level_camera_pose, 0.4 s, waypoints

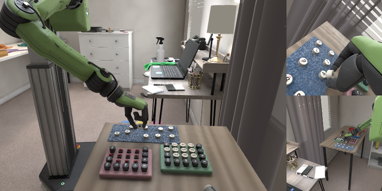R -10 374 645, 17 98 -5, 98 -17 2, 8, tips 15 29 124, 16 60 126, 7 44 68, -10 42 60. Base. Camera 434, 0 37 93, 100 -1 0
R498593411517598495598483502008t500500500i500500500m500500500r500500500 B500500500

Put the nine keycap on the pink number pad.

R496592417518593532595492469000t502505499i501496499
